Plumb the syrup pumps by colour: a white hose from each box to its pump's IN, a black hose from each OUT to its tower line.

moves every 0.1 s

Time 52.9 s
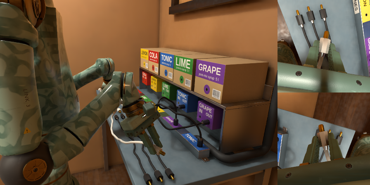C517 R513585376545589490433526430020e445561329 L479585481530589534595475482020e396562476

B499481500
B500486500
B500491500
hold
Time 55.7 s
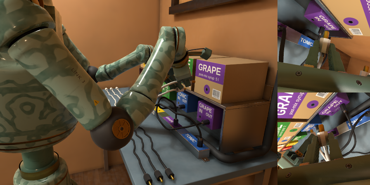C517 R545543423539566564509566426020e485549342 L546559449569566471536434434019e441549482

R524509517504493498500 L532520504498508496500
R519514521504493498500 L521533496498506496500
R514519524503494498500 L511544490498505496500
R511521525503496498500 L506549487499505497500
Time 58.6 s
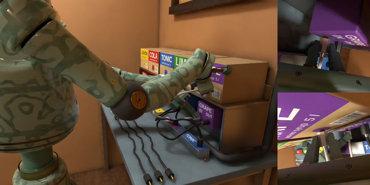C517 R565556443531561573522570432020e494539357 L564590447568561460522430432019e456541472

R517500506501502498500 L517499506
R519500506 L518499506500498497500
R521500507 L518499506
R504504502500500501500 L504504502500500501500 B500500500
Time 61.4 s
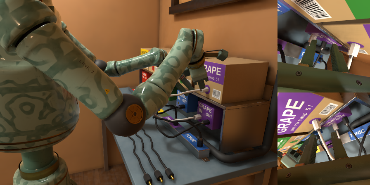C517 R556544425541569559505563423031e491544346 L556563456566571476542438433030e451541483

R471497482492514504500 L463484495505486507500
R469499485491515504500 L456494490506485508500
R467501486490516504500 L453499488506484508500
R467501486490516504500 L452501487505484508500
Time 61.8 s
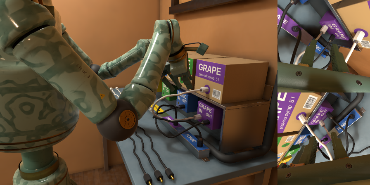C517 R543543417548578540484553416031e486547348 L539559452561579496562449440030e445547479

R467501486490516504500 L451501488505484508500
R470503486491516504500 L453502492506484508500
R473507486491516504500e460512540 L456504498506484507500
R480517485491515504500e460511530 L463511511505485507500
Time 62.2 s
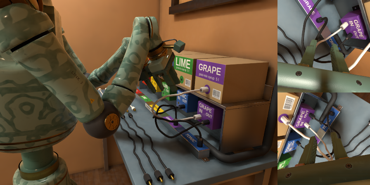C517 R530545411550585518462540417031e474552362 L519560449551585515579461453030e437555465

R486527484491513503500e470510511 L469518526504487507500
R493534484492512503500e480510495 L474523537504488507500
R496538483493512503500 L477527543504488506500
R497539483493511503500 L479527545504488506500e479504521
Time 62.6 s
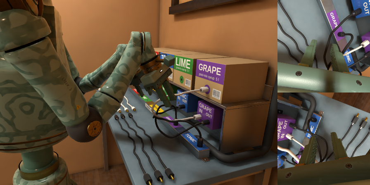C517 R526559404548588499445529422031e464557361 L507570464539588528590471467030e427559467

R497539484494511503500e490507488 L479527545504489506500e480502523
R498539484494511503500 L478527546504489506500e480500523
R498538483494511502500 L478526544504489506500e481499521
R497538483493511502500e493504492 L479526544504489506500e484498520
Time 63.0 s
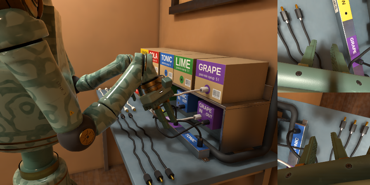C517 R526576397542589483431519430031e461559355 L498582483525589538596481481030e419559477

R497538483493511503500e490503499 L479527544504489506500e485497520
R497535486494512503500e494501502 L482526538504488505500e490497514
R497533488493513503500 L485526529505488506500e497498506
R497530491493513503500 L489525519505487507500
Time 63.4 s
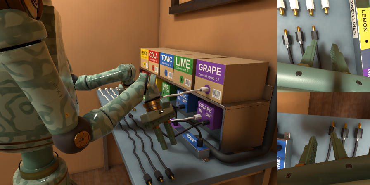C517 R524592390534588466419509443031e459560356 L490594500509588547600490498030e414558483

R497526495493513503500 L493523509505486507500
R497520497493512503500 L496519503504488506500
R498513498495508502500e508495510 L498513500503492504500
R499506499498504501500e506498502 L498506499502496502500
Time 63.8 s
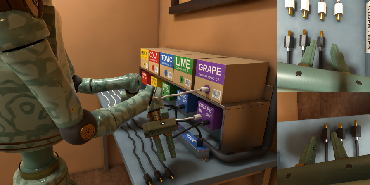C517 R524601389523585453410500457031e461557362 L488602503493585552599499515030e420559478

L499501499
hold
hold
R500505498 L500505502
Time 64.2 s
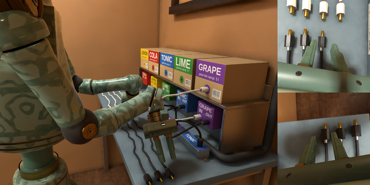C517 R524602389522585452409500458031e461557362 L488603502492584553599500516030e420559477

R501511496 L499510504499499500500
R501516495e500501498 L498515505
R501518495500501499500 L498518505
R500517495 L498516504
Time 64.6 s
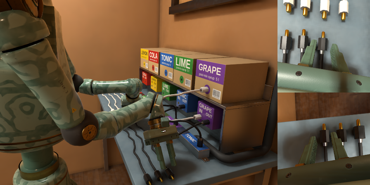C517 R524608387522585452409500458031e462558361 L488609504491585552599500517030e420558480

R501513496 L499513503
R501509498 L499509502e500498506
R500505499 L499506501e500498505
R500502500
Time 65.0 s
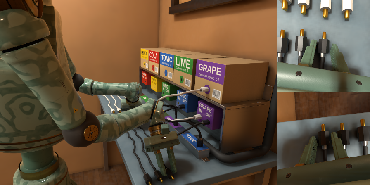C517 R524613386523585452409501458031e463558359 L487614506491585552599500517030e420557482

R499501500
hold
R500500500500500500469 L500500500499500500469
L500500500
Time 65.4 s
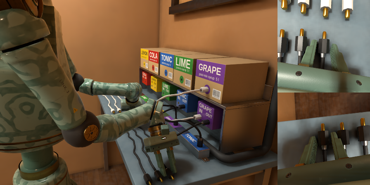C517 R524613386522585452409501458025e463558359 L487614505491585552599500517020e420557482

hold
hold
R499498500500499500500 L500498499
R499491501500498500500 L500491498500501499500
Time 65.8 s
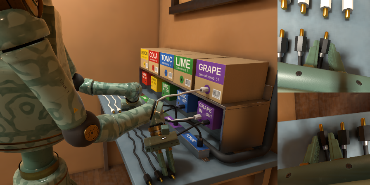C517 R524613386523585452409501458020e463558359 L487613505491585552599500517020e420557482

R499482502501496500500 L501482497498502499500
R499470505502492499500 L501471493496503498500
R499464505504489498500e490505491 L501465488493504497500e494503494
R497468500506487498500e490506482 L499468483490502496500e494504490
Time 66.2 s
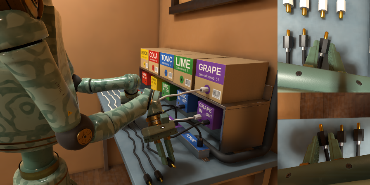C517 R524604387528586457413503450020e459559357 L488604503496588548599498513020e417558480

R495475494507486498500e489507474 L497476479487499495500e494506484
R494482489508487497500e489507466 L495483475485496494500e494508478
R493487485508488496500 L493487473484494493500e493508475
R492489483509488496500 L492489472484494493500e493507473
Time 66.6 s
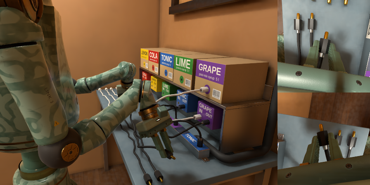C517 R522594384538588473425513435020e454562343 L486595494503596529598492516020e415561472

R491489483509488497500 L492489472483494493500e493505472
R491489483509489497500 L492489472483494493500
R492489483509489497500 L492489472483494493500
R492489484509488497500 L493489472484494494500
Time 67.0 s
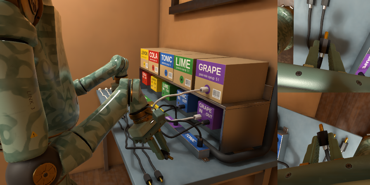C517 R518588376547588495440528425020e451561322 L482589480514599502595486530020e412563459

R493489485508489497500 L494490475485494494500e494501481
R494492489507492498500 L495492481489496495500e491501494
R496494493505495499500 L496494488492498497500e493501499
R498497497502498499500 L498497494496499499500
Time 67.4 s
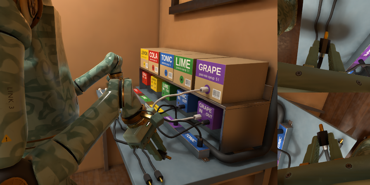C517 R515584371550586510451538421020e450555306 L480586472521597486591485538020e409564454

hold
hold
hold
hold
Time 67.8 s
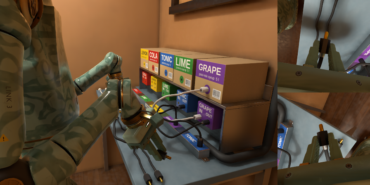C517 R515584371550586511452538421020e449555305 L480585471521597486591486538020e409564453

hold
L500500500
L500501500499500500500
hold
hold
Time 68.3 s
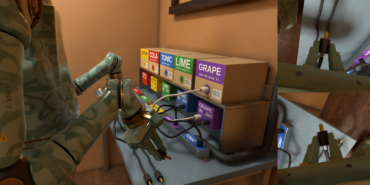C517 R515584371550586511452538421020e449555305 L480586471521597485591486538020e409564454

hold
Le497500505
Le494500513
hold
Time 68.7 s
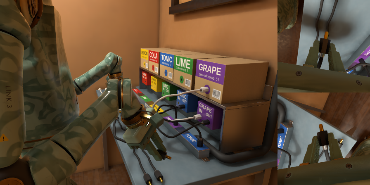C517 R515584371550586511452538421020e449554305 L480586471521597485591486538020e408563456

hold
hold
hold
B501504500
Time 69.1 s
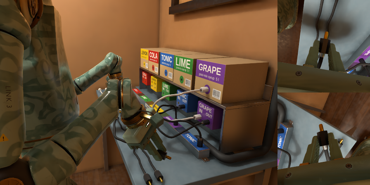C517 R515584371550586511452538421020e449554305 L480586471521597485591486538020e407563457

B502512500
B502522500
B503531500
B503539501
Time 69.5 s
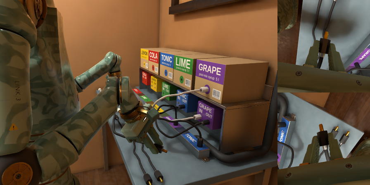C517 R513584381550586511452538421020e448554314 L478586482521597485591486538020e406563465

B504546501
B505550500
B505555500
B505556501
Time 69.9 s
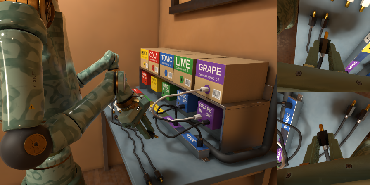C517 R508585404550586511452538421020e443554335 L473586504521597485591486539020e401563486

B505556501
B505554501
B505552500
B505547500
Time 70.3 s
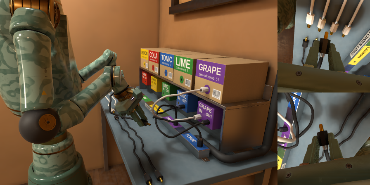C517 R503584426550586511452538421020e438554358 L468586527521596485591486539020e396563509

B504541500
B503532501
B502524501
B501515500
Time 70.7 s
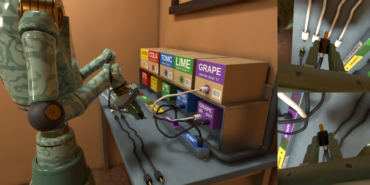C517 R500584440550586511452538421020e435554373 L465586540521596485591486539020e392563524

hold
hold
hold
hold
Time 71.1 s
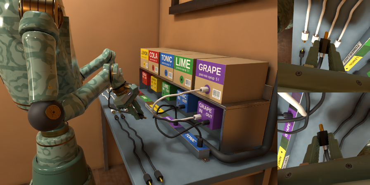C517 R500584440550586511452538421020e435554374 L465586540521597485591486539020e392563525

hold
hold
hold
R500499501
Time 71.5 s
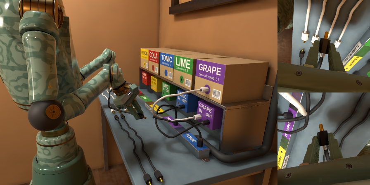C517 R500584440550586511452538421020e435554374 L465586540521597485591486539020e392563525

R500498509501498499500 L502499503498499499500
R499497520502495499500 L504498506495499498500
R499496535504492498500 L506497510492499496500
R499495547506489497500e512507521 L509497514489498495500
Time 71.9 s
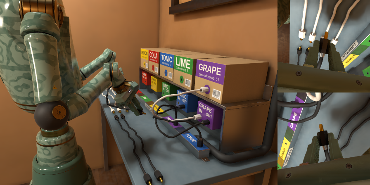C517 R500583451551584519460542419020e437556379 L467585543526594477590486542020e393563527

R499493554507488497500e516506523 L510496516488497495500
R498493556507487497500e516505525 L511496516488497495500
R498492557507486496500e516504527 L511496516487497494500e504497520
R498492557508486496500e517503527 L511495516487497494500e500497525
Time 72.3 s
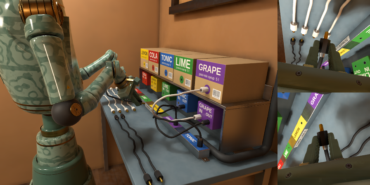C517 R499580475550579537479552417020e443559390 L472583550534585461587488548020e397562534

R498492558508487497500e518501527 L511494517487496494500e502496521
R499493556507487497500 L512494517487496494500e507496514
R507493549507487497500 L516495516488495494500e514496508
R516494541507487497500 L523496515488493494500e520496504
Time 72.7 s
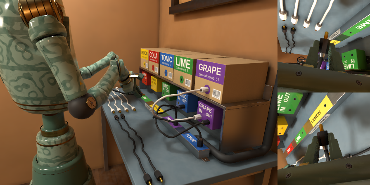C517 R501577498545572553497561421020e452558402 L478581558544573448582490556020e400561542

R529496532507488497500 L533497514489489495500e527494500
R540498524506489497500 L540497513490486496500e531493496
R543501520506490498500 L543500510491486496500e532492492
R540506521506490498500 L543505504492486496500e530492489
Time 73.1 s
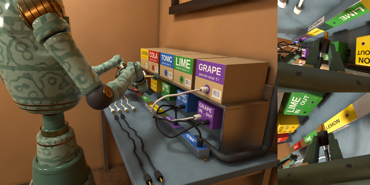C517 R514577508538566564510566426020e465552407 L493581563557563446572495569020e412558541

R533514527505492497500 L542512494493487496500
R526521532504494498500 L540519485494488497500
R519525533503495499500 L536522481496491497500
R514524530502496499500 L531521481497493498500
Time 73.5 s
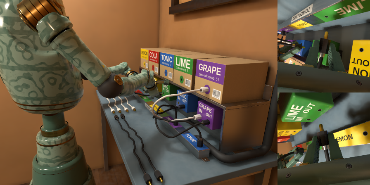C517 R526585522533561572520570432020e473546419 L511588558568554450559499580020e422555535

R510517521501498499500 L521515485
R506510512 L512509490500498500500
R502505505 L505504495
hold
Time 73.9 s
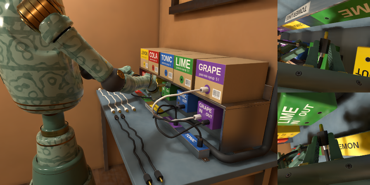C517 R529591529532560573522571433020e475542428 L517593554570553452556500583020e425554533

hold
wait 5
R503499499 L498503499
R507498499 L496506499
R510497499500501499500 L494510500499500499500
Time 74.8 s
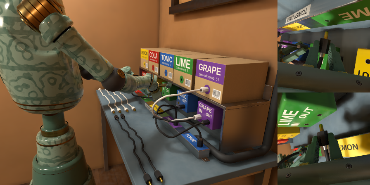C517 R530591528532560573521571433020e475542428 L517594553570553453556500583020e424554533

R512497499 L493513500
R512498500 L495513500
R511499501 L498511500
R511499503 L499510500500500501500
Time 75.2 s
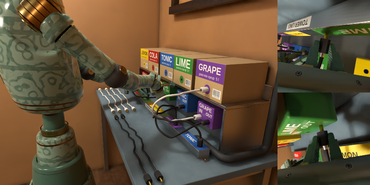C517 R535590529533560573522571432020e477539431 L515599554571552452556500583020e423554533

R511500503500501499500 L499512499
R514500505 L500515499501500502500
R516501506501501499500 L500517498
R517501506501502499500 L501519498
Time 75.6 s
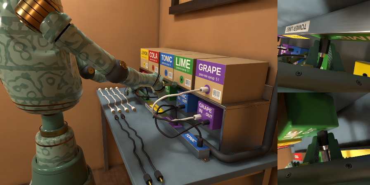C517 R538590530533560573522571433020e478535436 L515602554572551453555499583020e424554535

R517501506 L501520498500501504500
R516501506
R505504502500500501500 L504504502500500501500
hold
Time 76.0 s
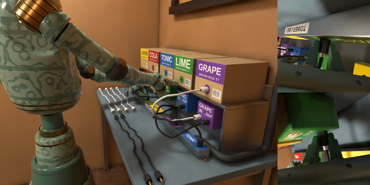C517 R538590530531560574522571433020e479535436 L515603554572550452555500583019e424554535

hold
hold
hold
R505504503499501500511 L505504502501499500511
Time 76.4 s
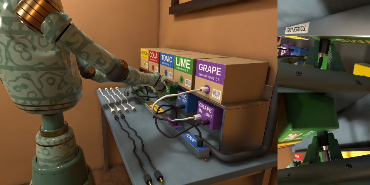C517 R538590530531560574522571433020e479535436 L515603554571551452556500583019e424554535

hold
R505504503
R501500500500500500500 L500500501500500500500
L499500501
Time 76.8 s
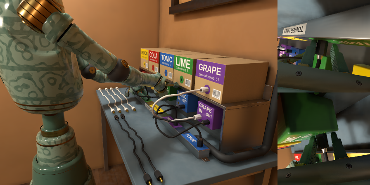C517 R540591530531560574522571433031e479535436 L516604554572551453555500583030e424553536

hold
hold
R500500501
hold
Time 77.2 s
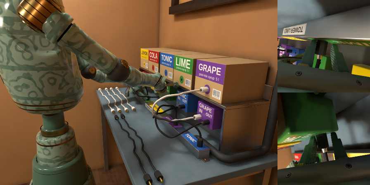C517 R540591530531560573522571433030e479535436 L516604554572551453555500583030e424553536

hold
hold
R499496496 L495497503
R497491489499501500500 L489493507501501501500
R490485480498503501500 L480486512503503502500
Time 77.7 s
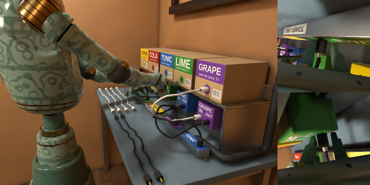C517 R539589528531561573521570432031e479536432 L514603556571552453556500583030e423554535

R484479472497506502500 L473478516506506503500
R480478467495508502500 L470473518509509505500
R477479467493510502500 L471471518511511506500
R476483471493512502500 L472476514513512507500
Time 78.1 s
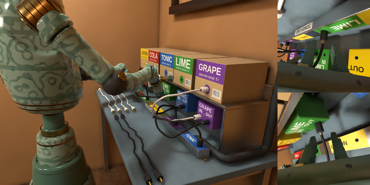C517 R531580515537567564511566425031e477543415 L502592563562562452565494576030e417557539

R476488476493512503500 L474484508513512507500
R475494481492513503500 L476492503513511507500
R474499485492513503500 L479497499514511506500
R474501488492513503500 L480501497514511506500e491504498
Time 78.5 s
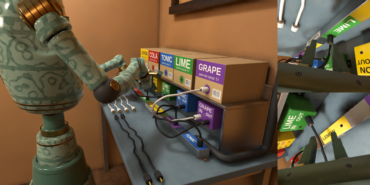C517 R521577506545575549494557418031e470549412 L492588565548577458577486562030e412558541

R473501489492513503500 L479502496514510506500
R473501489492513503500 L479502496514510506500
R473501489492512503500 L480501497514510506500
R472502488492513503500e476510516 L480501497514510507500
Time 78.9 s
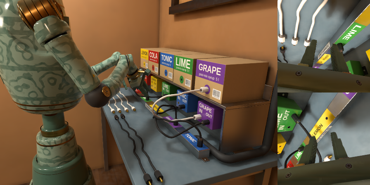C517 R510577501549581532476548415031e460554418 L483588563535589470587482546030e407560540

R473502486492513503500 L480501496515510507500
R478503480491513504500 L482503495515509507500
R483506471491514504500 L483503495515507507500
R490510460491514503500 L485504494515505507500
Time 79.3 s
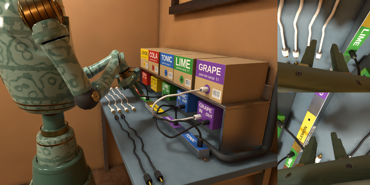C517 R501579492550586512457536417031e449558423 L475589562522597487594482530030e401561539

R496513451490515504500e478508491 L487505493516503508500
R499514446490515504500e481506489 L488505492516502508500
R499513446490515504500e481506489 L488505492516502508500
R499513445490515504500e482505489 L488504492517502508500
